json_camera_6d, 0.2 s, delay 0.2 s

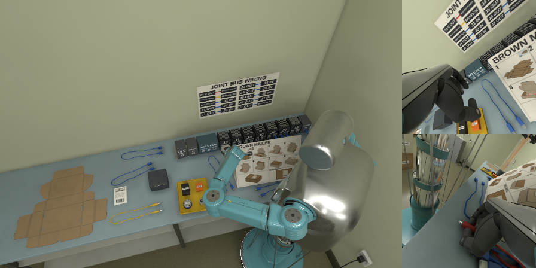R 680 298 1637, 4 79 62, -99 12 -9, 2, tips 18 34 105, 18 58 107, 6 43 70. L 149 139 1424, 6 63 78, 40 70 -59, 16, tips 17 -25 106, 17 -69 108, 6 -44 75. Base. Camera 1492, -5 -63 -78
{"right": {"position": [0.680, 0.298, 1.637], "rotation": [0.139, 0.606, -0.783, -0.989, 0.117, -0.085], "gripper": 0.002, "thumb": [0.018, 0.034, 0.105], "index": [0.018, 0.058, 0.107], "middle": [0.006, 0.043, 0.070]}, "left": {"position": [0.149, 0.139, 1.424], "rotation": [0.915, -0.343, 0.212, 0.399, 0.698, -0.595], "gripper": 0.016, "thumb": [0.017, -0.025, 0.106], "index": [0.017, -0.069, 0.108], "middle": [0.006, -0.044, 0.075]}, "base": [0.000, 0.000, 0.000]}

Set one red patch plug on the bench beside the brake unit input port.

{"right": {"position": [0.683, 0.262, 1.619], "rotation": [0.043, 0.629, -0.776, -0.999, 0.034, -0.027], "gripper": 0.000, "thumb": [0.018, 0.037, 0.104], "index": [0.018, 0.054, 0.106], "middle": [0.006, 0.043, 0.067]}, "left": {"position": [0.149, 0.139, 1.424], "rotation": [0.915, -0.343, 0.212, 0.399, 0.698, -0.595], "gripper": 0.016, "thumb": [0.017, -0.025, 0.106], "index": [0.017, -0.069, 0.108], "middle": [0.005, -0.044, 0.074]}, "base": [0.000, 0.000, 0.000]}
